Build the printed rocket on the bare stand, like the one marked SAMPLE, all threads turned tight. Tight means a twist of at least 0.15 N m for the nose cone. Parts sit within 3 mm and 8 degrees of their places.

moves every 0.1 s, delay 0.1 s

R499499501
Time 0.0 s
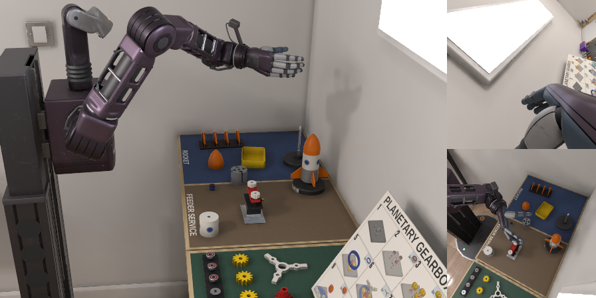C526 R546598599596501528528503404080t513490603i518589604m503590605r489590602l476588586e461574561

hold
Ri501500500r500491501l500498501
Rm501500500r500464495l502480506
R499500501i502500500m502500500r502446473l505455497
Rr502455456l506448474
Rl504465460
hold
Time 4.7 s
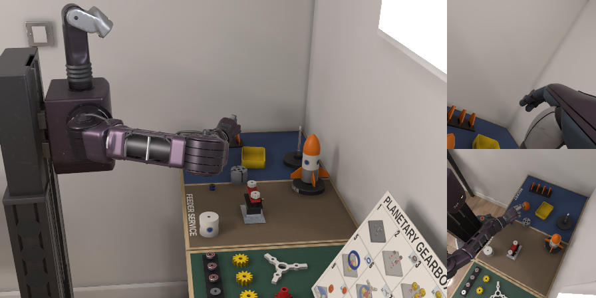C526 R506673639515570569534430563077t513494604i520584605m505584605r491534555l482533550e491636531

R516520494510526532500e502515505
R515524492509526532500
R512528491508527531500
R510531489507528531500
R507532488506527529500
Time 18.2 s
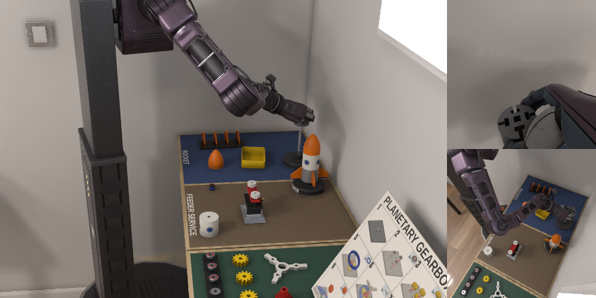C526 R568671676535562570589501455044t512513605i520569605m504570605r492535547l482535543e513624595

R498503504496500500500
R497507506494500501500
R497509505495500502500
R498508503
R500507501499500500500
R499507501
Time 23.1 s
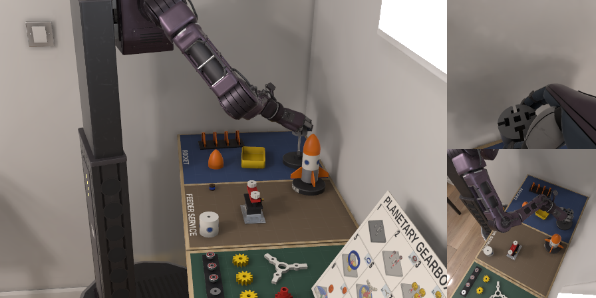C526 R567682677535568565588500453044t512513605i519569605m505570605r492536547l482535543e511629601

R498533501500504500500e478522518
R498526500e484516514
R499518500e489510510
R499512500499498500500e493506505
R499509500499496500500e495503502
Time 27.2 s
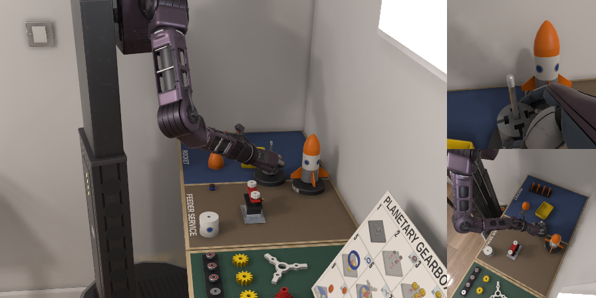C526 R539701646516569570598500479044t514514604i522571606m507572606r492536547l482535543e472634578

R475501494500499501500e480497494
R475500496
R474500496
R473501496500499501500
R472502496t504537484i496471494m498472492
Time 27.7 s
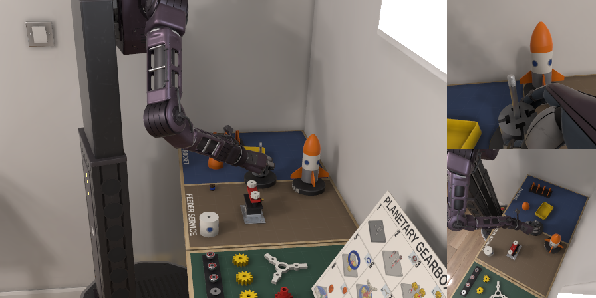C526 R531700643515569571598499480044t513516604i521572605m506574606r492536547l482535543e464633576

R472502496t504537484i496473495m498473492
R471502496e473498502
R474500496500499501500e473498503
R475501498
R478502498
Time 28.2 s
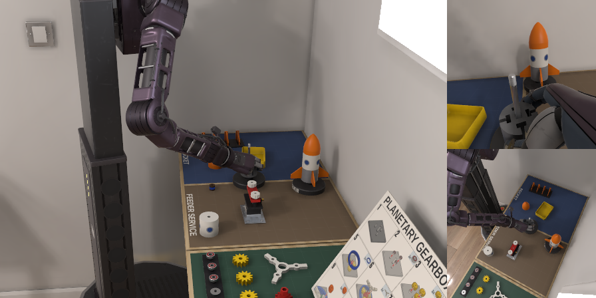C526 R522700642515569571598499481044t512517604i521573605m506575606r492536547l482535543e453632577

R485501499
R489501499
hold
hold
hold
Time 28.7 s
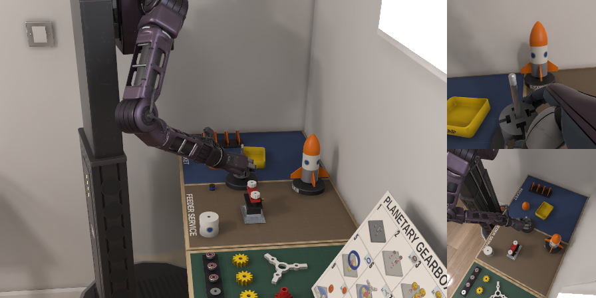C526 R516701641513569571598499482044t512517604i521573605m506574605r492536547l482535543e447632578

R497500501
hold
hold
hold
hold
hold
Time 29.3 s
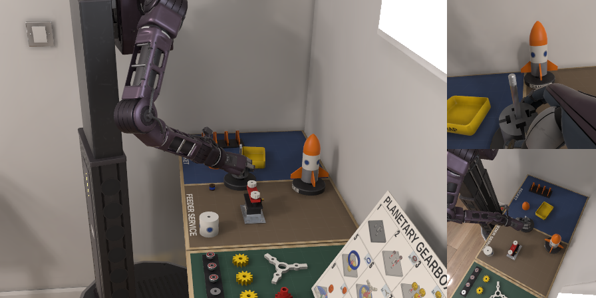C526 R515701641513569571598500482044t513516604i520572605m505574605r492536547l482535543e447632578

hold
Rt502527492i499483498m500483497
Rt500507499i500496500m500496500
Rt500499500i500502500m500502500
Rt500497500i500504500m500504500
Rt500492500i499507500m500506500r500500501l500500501
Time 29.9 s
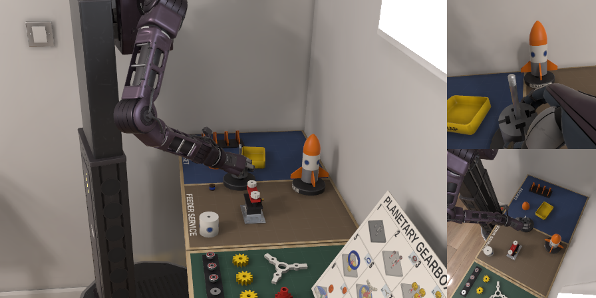C526 R515701641513569571598500482048t512514604i521574605m505575605r492536547l482535543e447632578

Rt500476499i499517498m500516500r500498503l500499503
Rt500480500i499513499m500513500r500499503
Rt500488500i500505500m500506500r500498505l501498504
Ri500496501m500496500r500499503l500499502
Rm500495500r500500502
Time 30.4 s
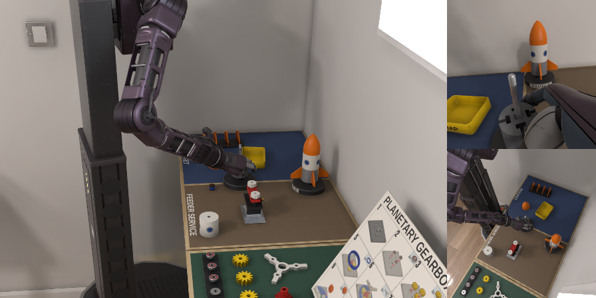C526 R515701641513569571598500482080t512492604i520589604m505589605r492535550l482534546e447632578

Rr500500502l500500501
Rr500500503l501500503
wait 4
R501501502
hold
hold
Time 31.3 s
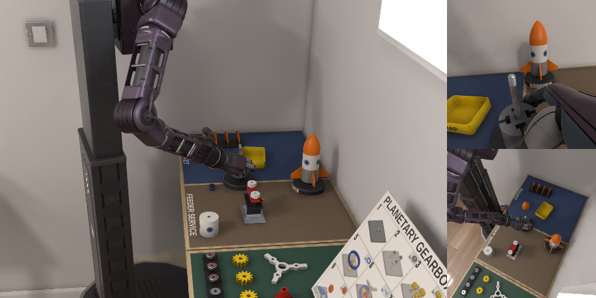C526 R515701641513569571598500482078t512494604i520584605m505584605r492534555l482533550e447632578

R501500501
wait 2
R499494495t500508500i500492500m500492500
R498487489t500511500i500488500m500488500
R497478483t500511500i500489500m500488500
R496470481t500509500i500489500m500488500
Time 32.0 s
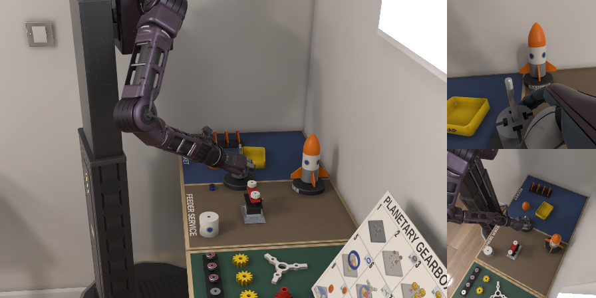C526 R515699639513569571598500482065t512500605i520577606m505578605r492534555l482533550e447630576

R497460485t500510500i500489500m500488500
R499451493t500511500i500489500m500488500e523459463
R505447507498499500500t500510500i500488500m500488500e543460466
R511450520495497501500t500510500i500488500m500489500e556469477
R519462536491495502500t500511500i500494500m500494500
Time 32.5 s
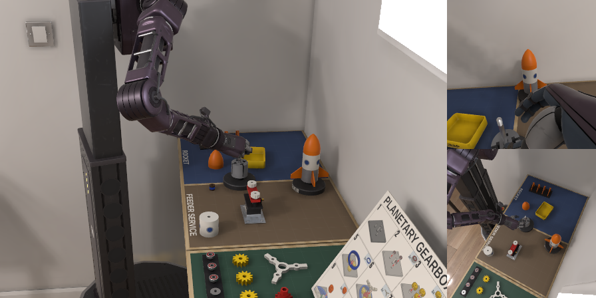C526 R514679633513570570598500482033t512515605i520561606m505560606r492534555l482533550e456613560

R523476546487494503500t501501499m500498499
R526487553485493504500t501511497i499493498m500493498r500500499l500500499
R526494554484492504500t500503500i500498500m500499500r499500500l500500501
R526498556484492504500t501511497i500494498m500495498r500500499l500500499
R524501558483492503500t502519493i499491497m499492496r500500498l500500498
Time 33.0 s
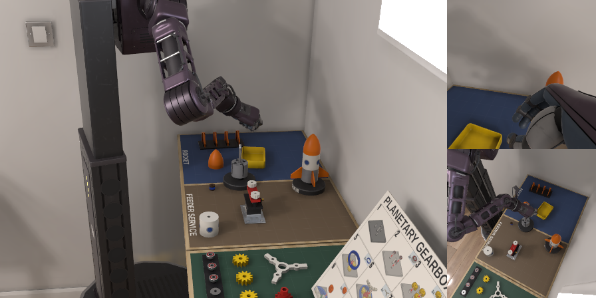C526 R524668653503583556600502491011t513527603i519551605m505550604r492534555l482533549e481620567

R519506560483492503500t500499501i500502501m500502501r500500501l500500501
R514510558484492502500r500500501l500500501e533529568
R506511547488493502500t499489504i501506502e526517554
R500510536492495501500e541493535
R496510526494497501500e561468525
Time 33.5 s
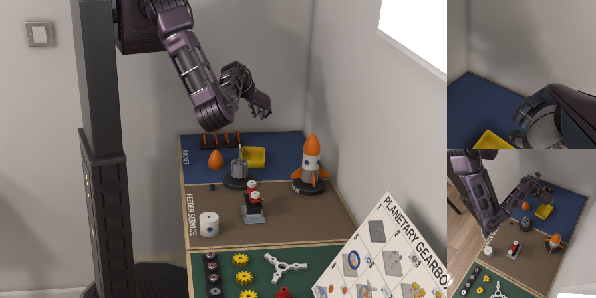C526 R532672677494594534600506502009t513529604i519551606m505551605r492534555l482533550e498637598

R498511520494498500500e571452527
R498514520493498501500e559456537
R492522529491497501500e542468554
R485529539489495501500e524482567
R480534543488495500500e506497570
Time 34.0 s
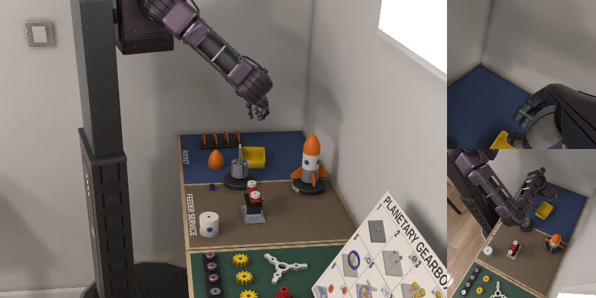C526 R530679691491597521599508507013t513526605i520552606m505553606r492534555l482533550e524621615

R478535542488495500500e490508565
R479531537490496500500e482513554
R482526532492496500500
R486520523494497500500
R491513515496498500500
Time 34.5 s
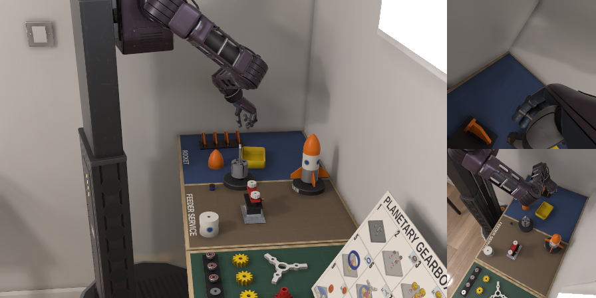C526 R522695709490599503599510513013t513526605i520552606m505553606r492534555l482533550e521623644

R495506507
R498502503
R499500501500500500500
hold
hold
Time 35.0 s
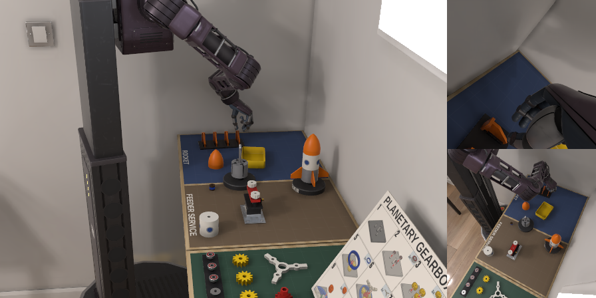C526 R519698713490599499598510514013t513526605i520552606m505553606r492534555l482533550e517625649

R499505500
R497513500500499500500
R496519501
R497521501
R498520501
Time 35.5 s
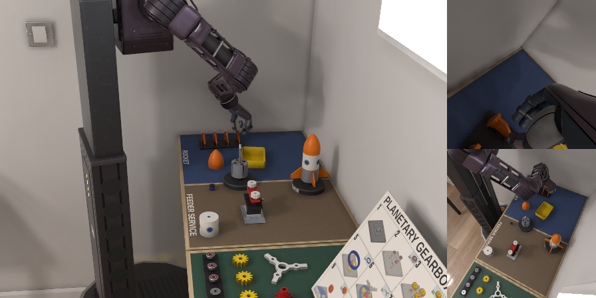C526 R518703713490599498598510515013t513526605i520552606m505553606r492534555l482533550e515627650

R499518500
R499512500
hold
hold
hold
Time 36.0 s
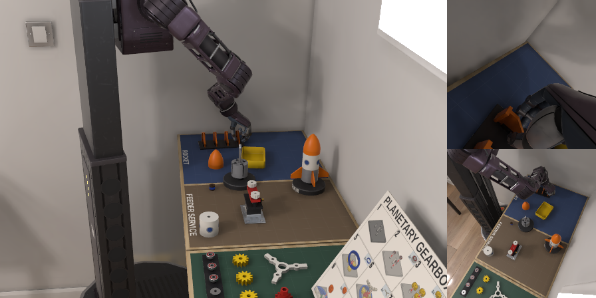C526 R518709713490599498598510515013t513526605i520552606m505553606r492534555l482533550e511630651

hold
hold
hold
R499500499
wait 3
Rt500505500i500494500m500494500
hold
Rt500505500i500494500m500494500
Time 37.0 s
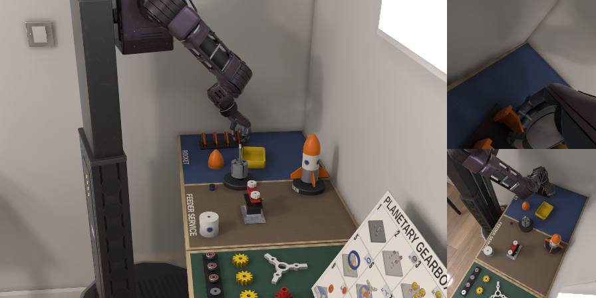C526 R518709713490599498598510515009t513528605i520550606m505550606r492534555l482533550e511630651

Rt500505500i500493500m500494500
Rt500505500m500494500
R499498500t500502499i499498499m500498499
R499492500t500507497i499497498m500498497r500500499l500500499e506494500
R500485499500499500500t501512495i498496497m499496496r500500497l500500498
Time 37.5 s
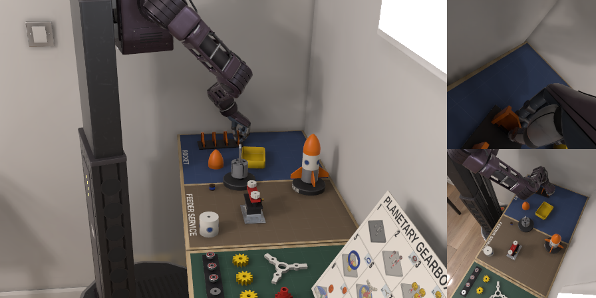C526 R518709713490599498598510515001t513531605i520544606m506545607r492534555l482533550e511630651

R501478492500493501500t501513495i499495498m499495497l501500498
R502475481499485501500i499494498l501500498
R504474467499473502500r500500498l501501498
R505476455499464503500r500500498l500500498e539468447
R506478448498459503500r500500498l500500498e537460443
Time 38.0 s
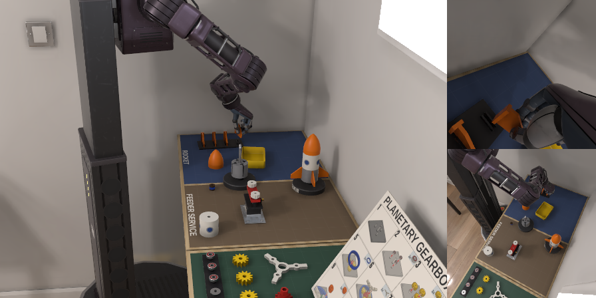C526 R519698704489599495592512538000t513533604i521545606m505546605r492534552l483534547e521623642

R506478447498457503500e531455445
R506478448497457503500m500494497r500500498l500500498e524452449
R505478448497458503500e517452451
R505479448496458502500e509457451
R505478447497457502500i498494497r500501498l500501499e503459452
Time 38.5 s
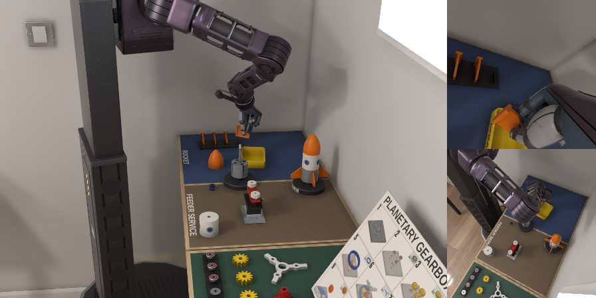C526 R522688678492598484545517587000t513533604i521545606m505546605r492534549l482533544e535603616

R505479448497457502500e501457460
R505479450497458501500e502452473
R505481456497462500500e504452489
R504483462497468500500e501462491
R504487469497475500500t502511496r499501499l500501499e497476488
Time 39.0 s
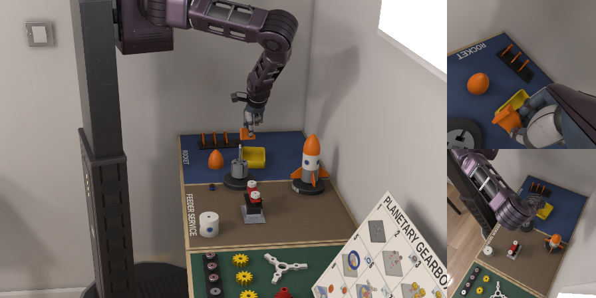C526 R525678654504598478482522596000t513533604i520545605m505546605r492535548l482534543e536582599

R503490476498480500500e494487484
R501494484499487500500
hold
hold
hold
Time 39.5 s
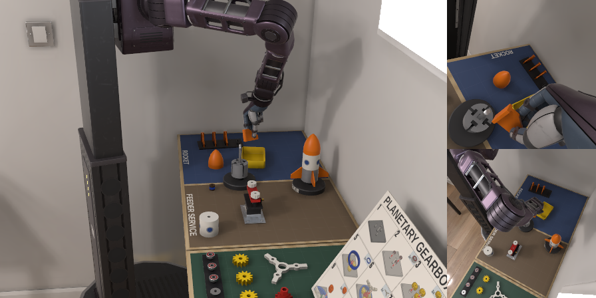C526 R526675645509597478459524588000t513533604i520545605m505546605r491536547l482535543e534575594

hold
R500501501
R500506500502501500500e497508494
R500512500506502502500e493518488
R499520499509503503500e488529482
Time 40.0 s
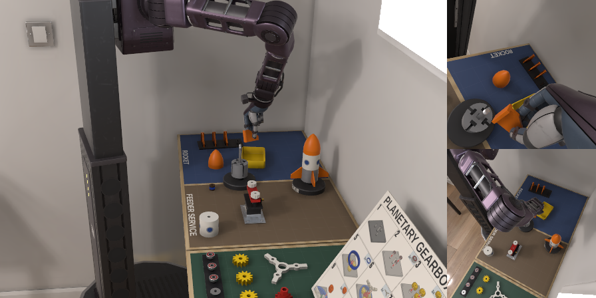C526 R526676646509597479460522589000t513533604i520545605m505546605r491536547l482535543e534576594

R499525499511503504500e484535479
R499528498509502503500e484536483
R500525499506502501500e486531489
R500520500503501500500
R499514501
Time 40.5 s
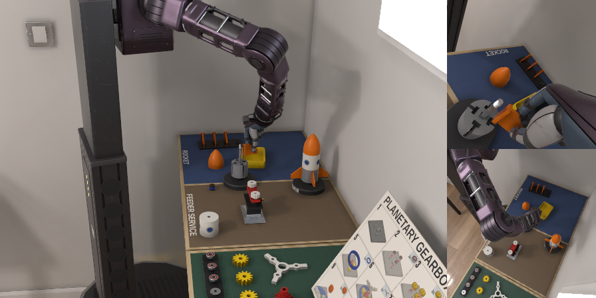C526 R526688645503600493463508592000t513533604i520545605m505546605r491536547l482535543e528591586

R498508501
hold
R499500501
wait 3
R499501501499499500500
R499503502499498500500
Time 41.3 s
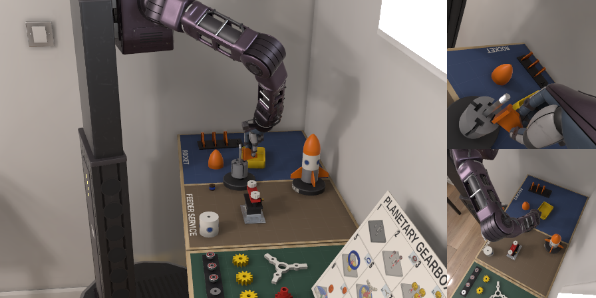C526 R526691645503600493463508593000t513533604i520545605m505546605r491536547l482535543e527595586

R499504502
R499504501
R499502501
R498501502
R498501503e498504499
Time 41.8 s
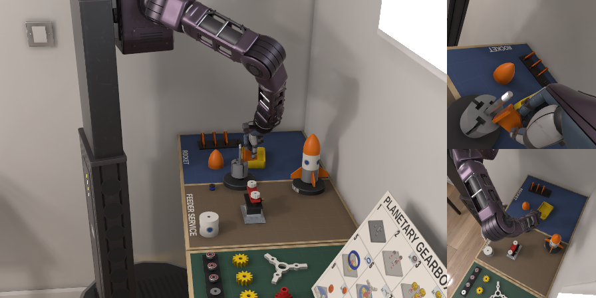C526 R526692646503600492461508592000t513533604i520545605m505546605r491536547l482535543e527596587

R498501503500500501500e496506497
R499501500503500502500
R500501498506500503500
R501502497509500504500
R501502496509500504500
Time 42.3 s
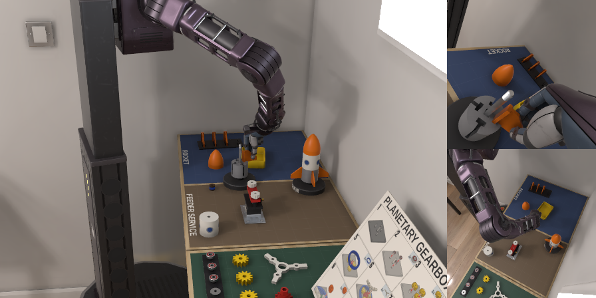C526 R526693646501600496461504592000t513533604i520545605m505546605r491536547l482535543e524599585

R500502498507500502500
hold
R499500501
hold
hold
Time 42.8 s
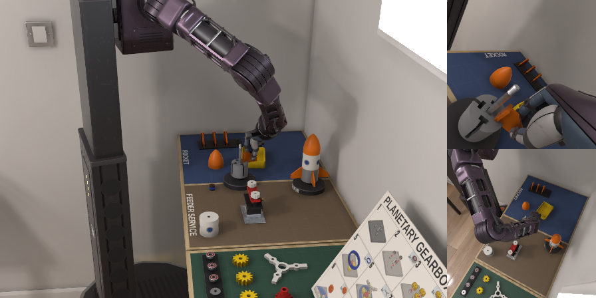C526 R526694645498600505461494592000t513533604i520545605m505546605r491536547l482535543e520603582

R500505500500501500500
R500510500
R499514500500502501500
R499515500
R499514501501500500500
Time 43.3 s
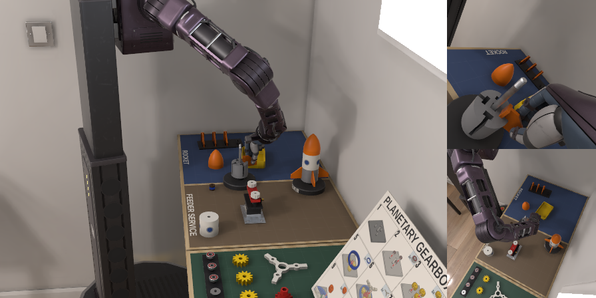C526 R526698645497600505463494593000t513533604i520545605m505546605r491536547l482535543e519606583

R499511502
R499506501
hold
hold
hold
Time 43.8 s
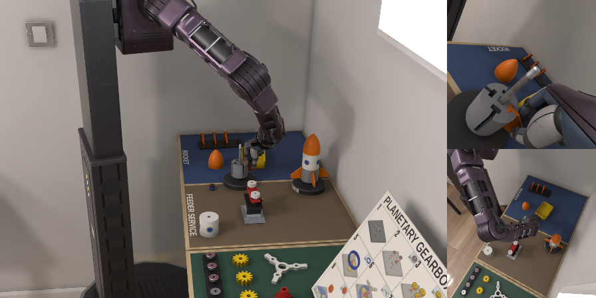C526 R526701645497600506462493592000t513533604i520545605m505546605r491536547l482535543e518609584

Rt501506498i499497499m500497499
Rt500501500i500499500m500499500
R500500501t500498500i500502500m500502500
Rt500496500i500504500m500504500
Rt500494500i500507500m500507500r500500501l500500501
Rt500494500i500506500r500499505l501497503
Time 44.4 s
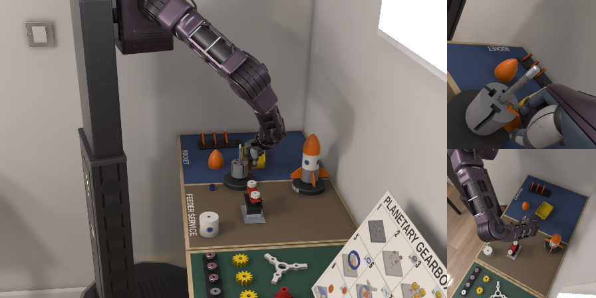C526 R526702645497600506462493592004t513531604i520547605m506547605r491536547l482535543e518610584

Rt500497500m500503500r500499504l500499503
Rl501498505
Rr500498503
R499495501l501499503
R499486501r500499503e505488496
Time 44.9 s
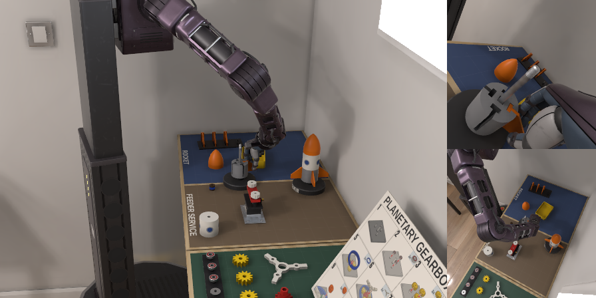C526 R526702645497600506462493592014t513526604i520553605m506553605r491535551l482533547e518610584

R498478508497501505500l500500501
R496474521492503514500l500500501
R493478534484506522500r500501501
R492486541477508525500
R492494541472509523500
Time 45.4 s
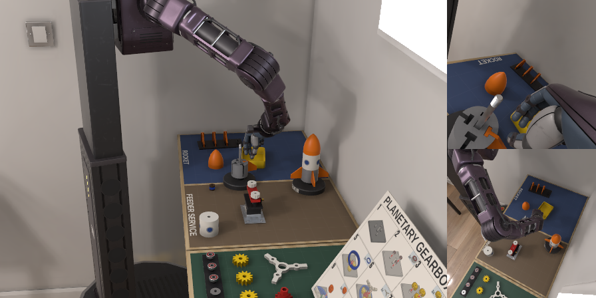C526 R524693651482598497467497594014t513526604i520553605m506553605r491533554l482532550e525603590

R493498538470510519500r500500501e524496568
R493499534469511512500e517496564
R493500530470511506500e510497557
R491501528471512501500e504499550
R491501528472514497500e500501545
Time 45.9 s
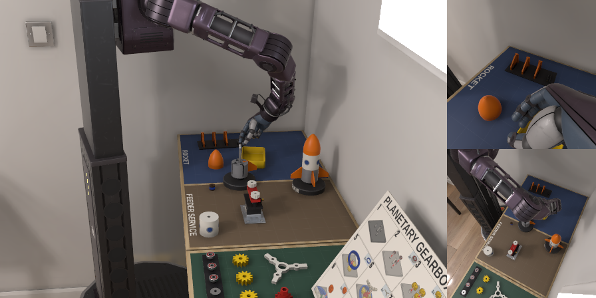C526 R520691667453578459479535591014t513526604i520553605m506553605r491534556l482532550e536602620

R491500529472516492500e497502541
R491500530473518486500e496500541
R490500532475521480500e494500539
R489501532478524475500e492502535
R488501532484527471500e490508526
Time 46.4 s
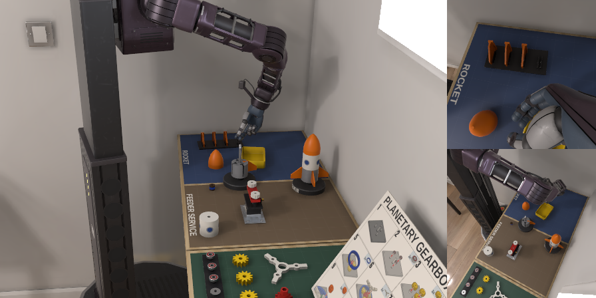C526 R517691679450563441505570571014t513526604i520553605m506553605r491534556l482532550e534602640

R488502531490528468500e488514520
R489502530498528468500e488514519
R490503529504527468500
R489504527510525470500
R488506527514524472500
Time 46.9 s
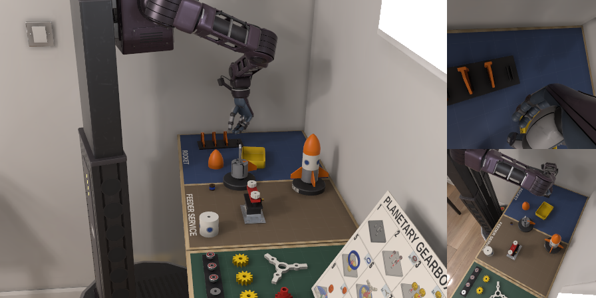C526 R512692695460578452569560540014t513526604i520553605m506553605r491534556l482532550e529606651

R488507526518523475500
R489509525521521478500e481526506
R491510521520516483500e480528501
R493509516516511488500e484520501
R496506510510507493500e490510504
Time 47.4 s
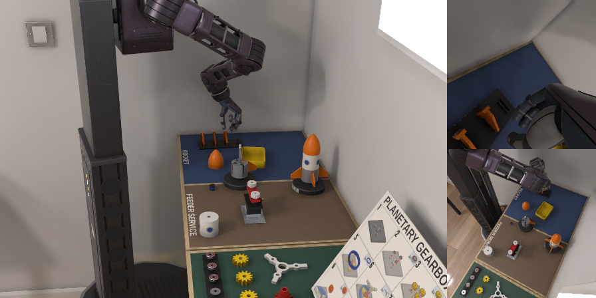C526 R508696709484598488596518520014t513526604i520553605m506553605r491534556l482532550e521616657

R498503505505503496500
hold
hold
hold
R499508499e495508496
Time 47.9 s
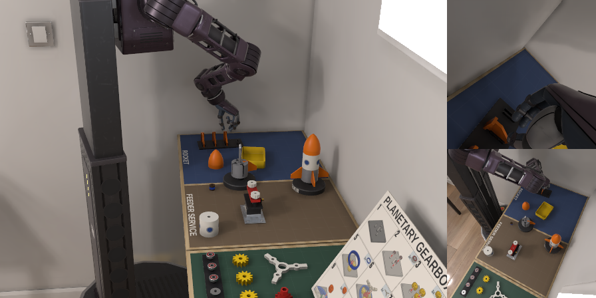C526 R507698712490600498598510516014t513526604i520553605m506553605r491534556l482532550e518619658

R498516499500501501500e490516493
R498521499e486521491
R499521499e485520492
R500519500e486517494
R500516500e488513496
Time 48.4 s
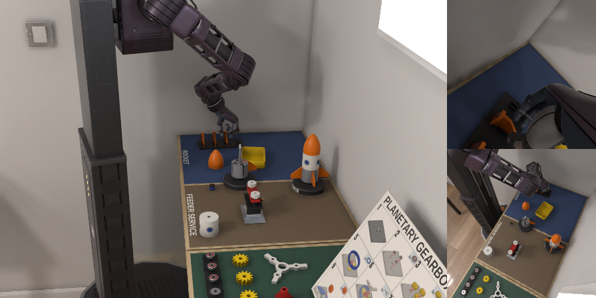C526 R507705711489599498598511515014t513526604i520553605m506553605r491534556l482532550e514625655

R499509500e493508498
R499503500
hold
hold
Rt500504500i500495500m500495500
Re497503497
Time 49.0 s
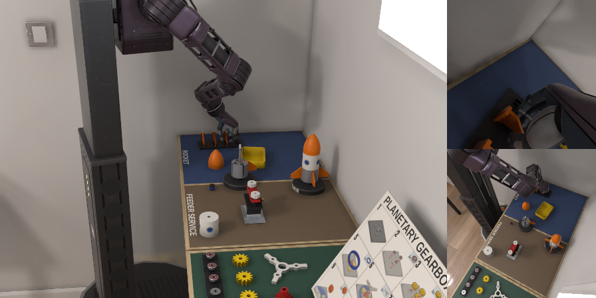C526 R507709711489599498598511515014t513526604i520553605m506553605r491534556l482532550e511629654

Rt500504500i499495500m500494500
Rt500504500i499495500m500494500
Rt500504500i500495500m500494500
R500499500t500504500i500495500m500497500
R499492500t500502499i500499499m499498498
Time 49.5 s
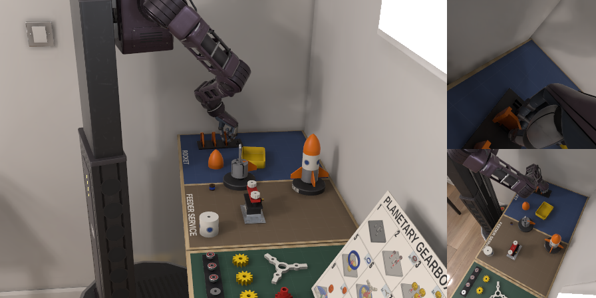C526 R507709711489599498598511515002t513531605i520546606m506545606r491534556l482532550e510629653

R499485500500498500500t501507497i499498498m499496497r500500498l500501499
R500478495500490500500t501512495i498496497m499494496l501500498
R501477488499481500500r500500497
R501480481499470501500i499495498l501500498
R502485477499462502500r500500498l501500498
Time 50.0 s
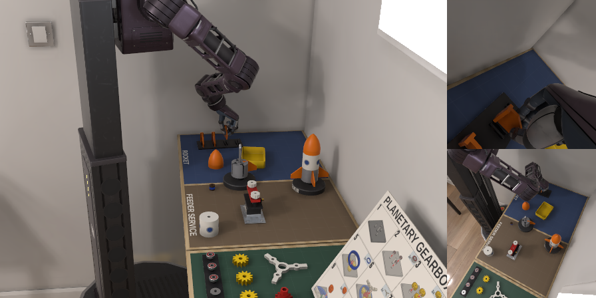C526 R507702709490599497596511526000t513533604i519546605m505544605r492534554l482533548e516626649

R502488474499457502500r500500498
R501488474499456502500r500500498l500500498e530467471
R501488474498456502500e526467474
R501488474498457502500r500500498l500500498e521470473
R501488474498457501500e515476469
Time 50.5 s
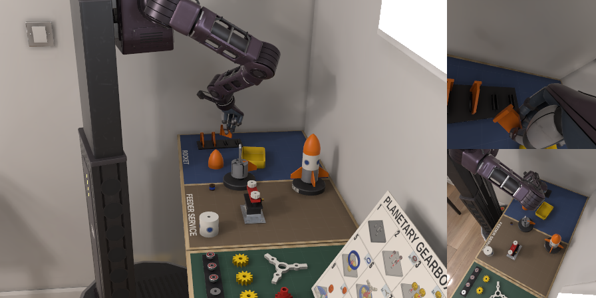C526 R508695697492599489558514580000t513533604i520545605m505544605r492533551l482533546e530613635

R501488474498457501500e512476473
R501488474498457500500r500501498l500501499e511474480
R500488474498457500500e512469489
R500488475497457500500e512465500
R500488476497457500500e511463510
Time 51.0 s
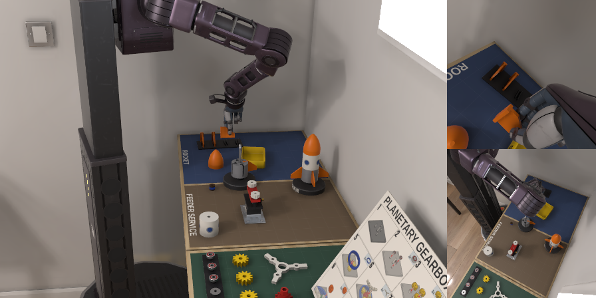C526 R509689682503599483483517597000t513533604i520545605m505544605r492534548l482534544e537600623

R501489478498462500500e509462519
R501491480499467499500e507464522
R501492482498470499500e504475515
R500492481498469498500e502485504
R500491480498467499500e501493491
